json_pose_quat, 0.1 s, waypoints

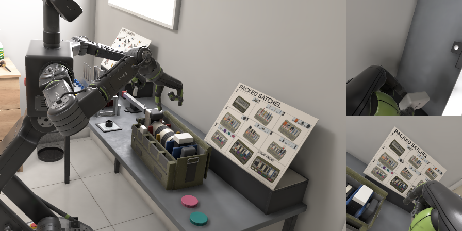R 421 -348 364, 17 3 -98, 97 17 17, 41, tips 15 8 124, 15 85 126, 6 44 74, -10 41 66, -22 39 59. L 505 609 94, -16 44 -89, -97 8 21, 7, tips 15 -31 124, 15 -61 126, 7 -44 65, -10 -41 57, -21 -41 52. Base. Camera 47 -1479 814, 30 87 -38, 95 -28 12
{"right": {"position": [0.421, -0.348, 0.364], "rotation": [0.057, 0.641, 0.762, 0.066], "gripper": 0.041, "thumb": [0.015, 0.008, 0.124], "index": [0.015, 0.085, 0.126], "middle": [0.006, 0.044, 0.074], "ring": [-0.010, 0.041, 0.066], "little": [-0.022, 0.039, 0.059]}, "left": {"position": [0.505, 0.609, 0.094], "rotation": [0.087, -0.641, 0.729, 0.223], "gripper": 0.007, "thumb": [0.015, -0.031, 0.124], "index": [0.015, -0.061, 0.126], "middle": [0.007, -0.044, 0.065], "ring": [-0.010, -0.041, 0.057], "little": [-0.021, -0.041, 0.052]}, "base": [0.000, 0.000, 0.000]}

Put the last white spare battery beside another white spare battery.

{"right": {"position": [0.421, -0.349, 0.364], "rotation": [0.057, 0.641, 0.762, 0.067], "gripper": 0.042, "index": [0.015, 0.086, 0.126], "ring": [-0.010, 0.041, 0.065], "little": [-0.021, 0.039, 0.058]}, "left": {"position": [0.492, 0.533, 0.151], "rotation": [0.125, -0.503, 0.831, 0.202], "gripper": 0.000, "thumb": [0.016, -0.043, 0.120], "index": [0.017, -0.047, 0.121], "middle": [0.007, -0.045, 0.063]}}
